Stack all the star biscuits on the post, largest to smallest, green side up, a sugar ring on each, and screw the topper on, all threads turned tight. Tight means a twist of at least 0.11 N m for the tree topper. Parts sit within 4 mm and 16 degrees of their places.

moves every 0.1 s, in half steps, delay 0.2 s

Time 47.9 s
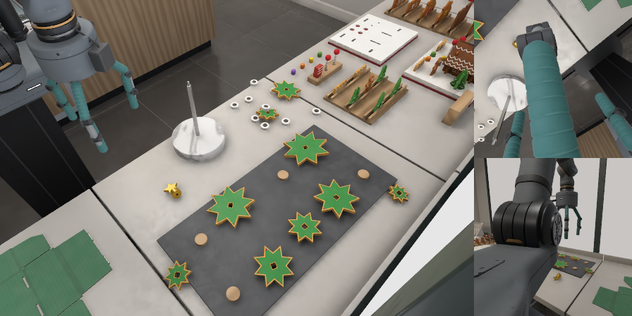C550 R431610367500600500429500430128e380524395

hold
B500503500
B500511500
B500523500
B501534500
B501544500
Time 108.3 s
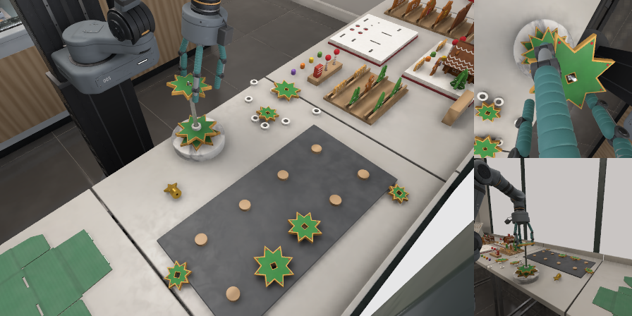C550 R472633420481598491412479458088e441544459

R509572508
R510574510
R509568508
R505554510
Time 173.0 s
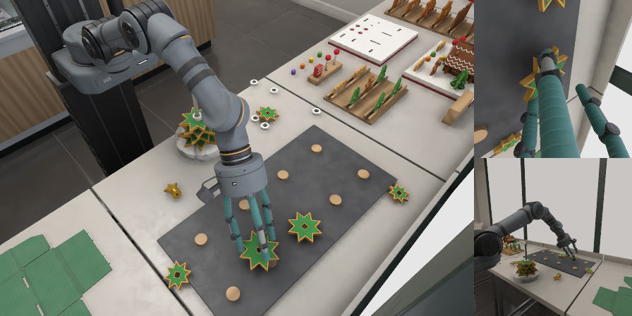C550 R507663327521581445595469490069e454577405

R465504538502508504500
R478504521
hold
hold
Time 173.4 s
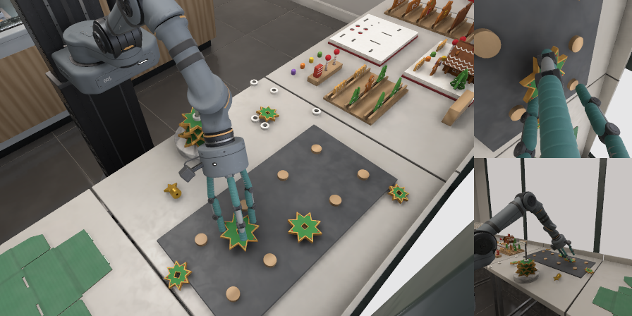C550 R497663338517581445594469484069e453568414

hold
R499512499491502497500
R499524501484502496500
R502524507489500498500
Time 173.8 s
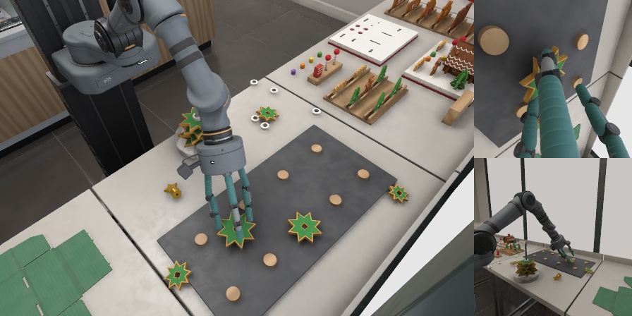C550 R495664339516582445594470483069e453567415

R502514504
R496510499
R497510497
R501506501
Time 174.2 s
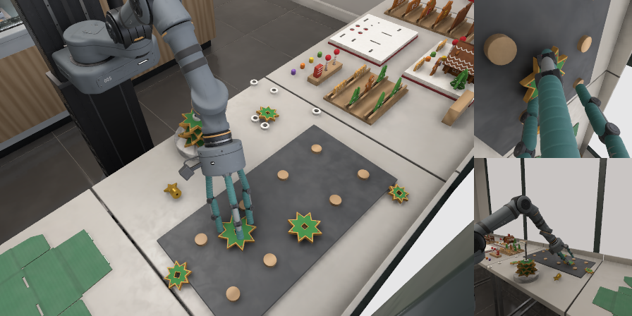C550 R495669339517577439593467485069e456572420

hold
hold
hold
R499500499500500500514
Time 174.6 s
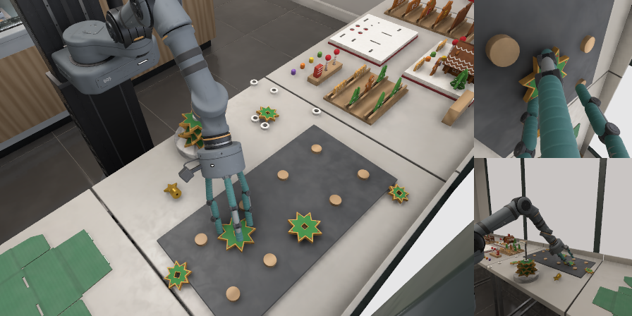C550 R495670340517577439593467485069e457573420

hold
hold
R500500500
hold
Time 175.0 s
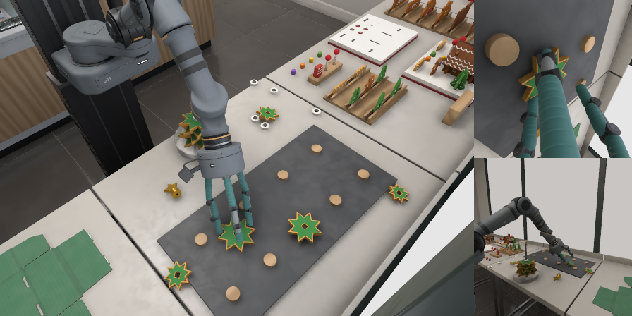C550 R495670339517577439593467485073e456573420

hold
R500486500
R500458500
R500444494503506500507
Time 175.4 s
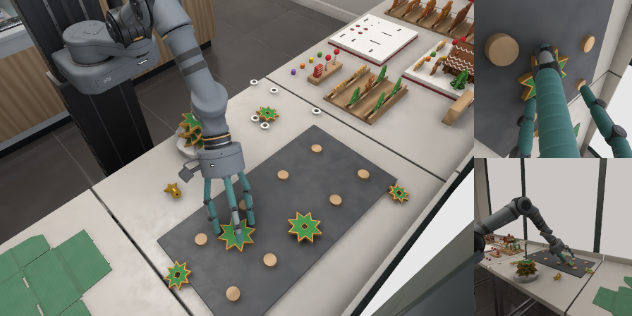C550 R495670339517577439593467485083e457573419

R498462493510518501500
R500486497517528502500
R503500500520530502500
R504502501518530501500
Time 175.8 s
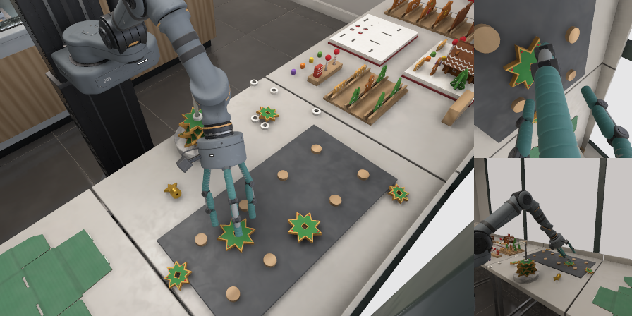C550 R495660338511580441592469475090e455567416

R503502500518530501500
R501504501517526499500
R501504501511518500500
R501502501506510500500
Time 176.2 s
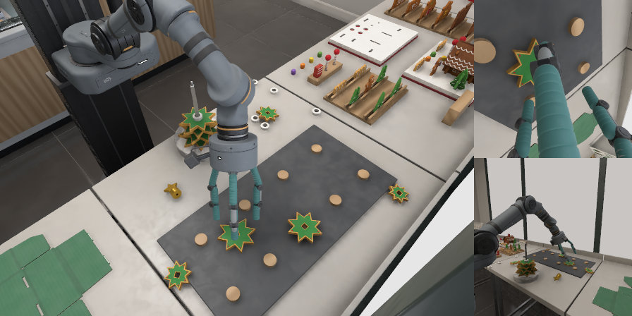C550 R496660338499587451584475453090e458573412

R500500500
hold
hold
hold
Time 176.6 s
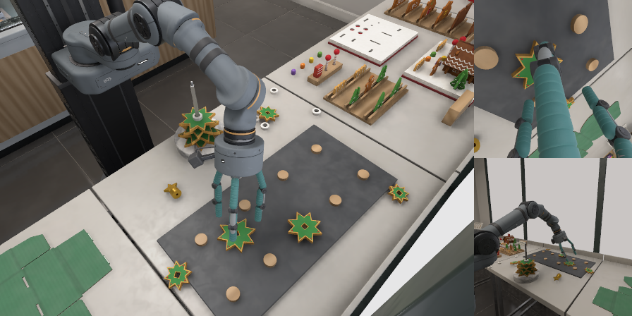C550 R496661339495590457580478444090e459578410

R497520486
R493538475
R493540472
R498530482
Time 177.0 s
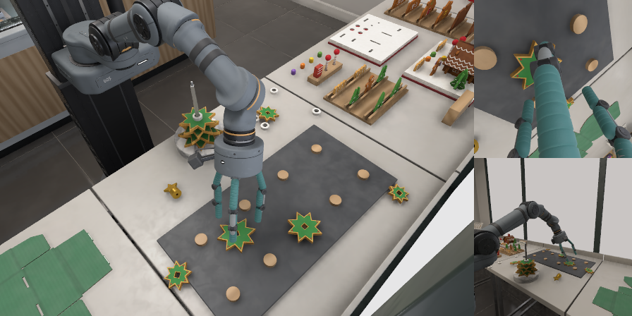C550 R496662338495590456580478444090e459579409

R500520492
R500514494
R500508497
R500504503
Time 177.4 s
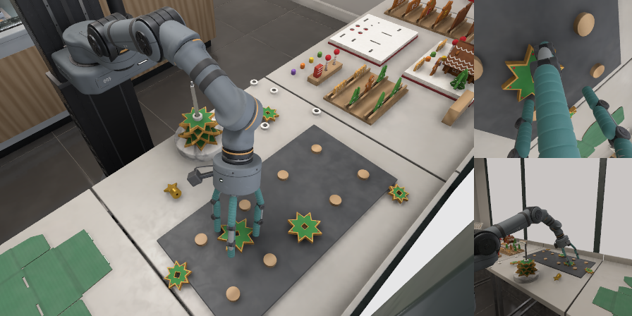C550 R495669333494590457580478444090e459585405

hold
hold
R500500500
R500500500500500500482
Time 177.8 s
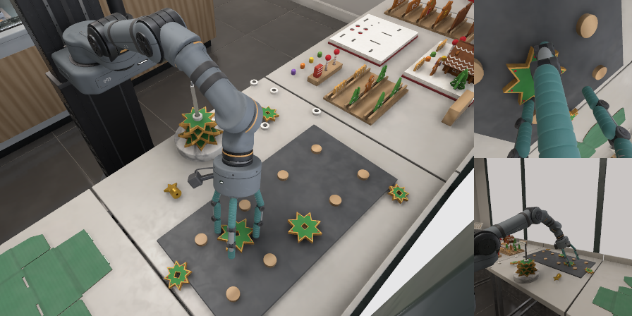C550 R495671334495590456580477444090e460585405

R500500500
hold
hold
hold
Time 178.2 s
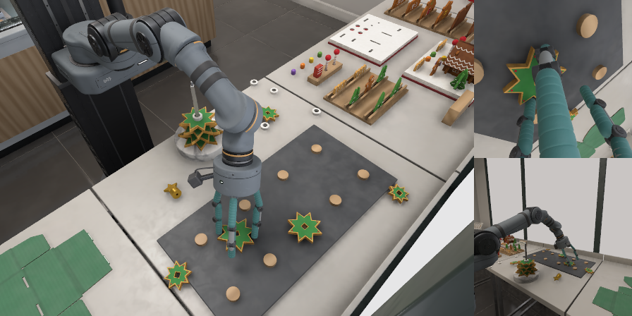C550 R495671334495590456580477444077e460585405

hold
R500496500500500500494
R500478500
R499454504
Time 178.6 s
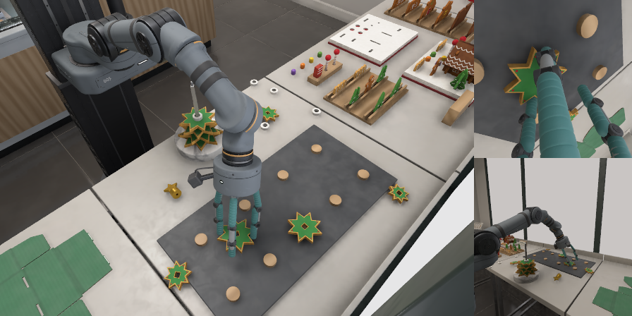C550 R495671334495590456580478444076e460585405

R492434523503504500500
R485424543506506500500
R480428566507506498500
R473438582508508500500
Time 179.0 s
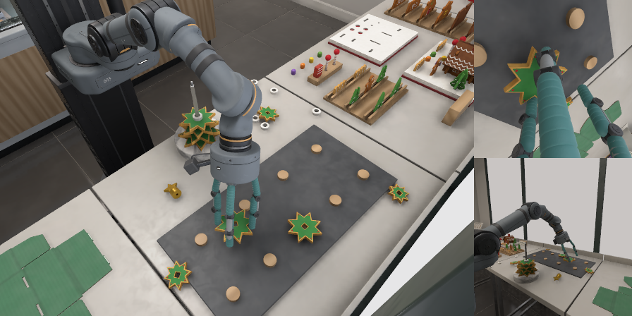C550 R494659337494590457579478442075e458579407

R472442589511510500500
R471442587511510500500
R471442587511510500500
R472442589511510500500
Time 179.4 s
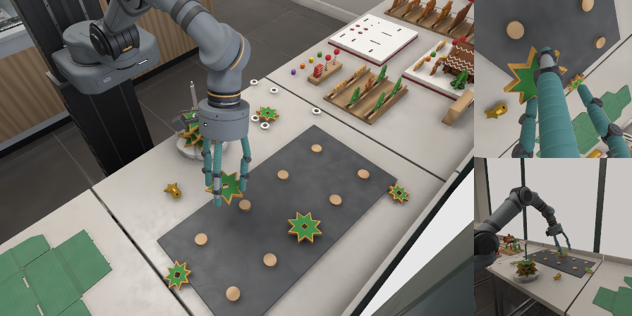C550 R487644356494593464574480436075e450559421

R472442589511510500500
R471444587511510500500
R471444587511510500500
R472442589511510500500
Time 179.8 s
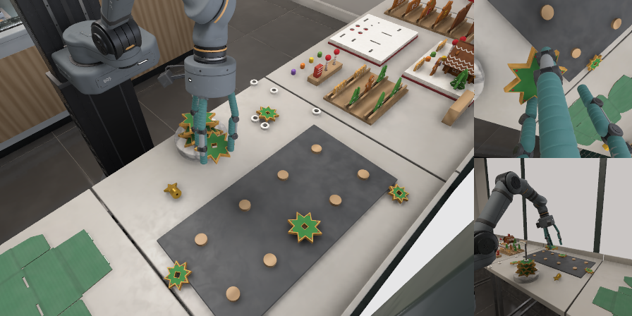C550 R482632373493595470570483431075e444551431

R473442587511510500500
R475446583511508500500
R481460562508506500500
R487476537
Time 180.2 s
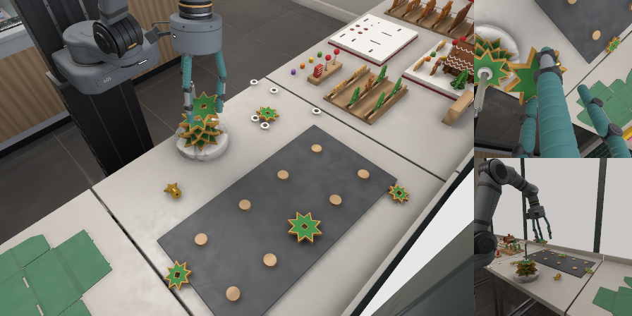C550 R475619392493597477565487425075e434544443

R495492517504502501500
hold
R501500499
hold
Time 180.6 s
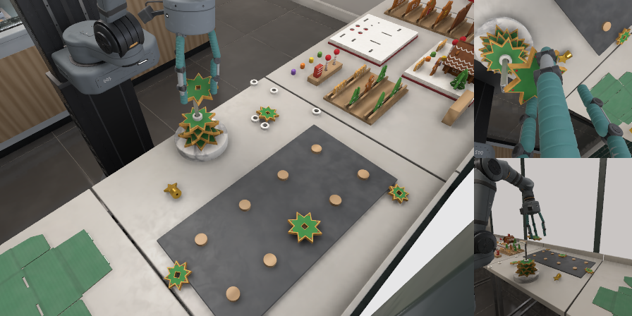C550 R473615399493598480563489423075e430542448

R497500506497500500500
R486498536485500505500
R475494565473500511500
R477498566473500511500
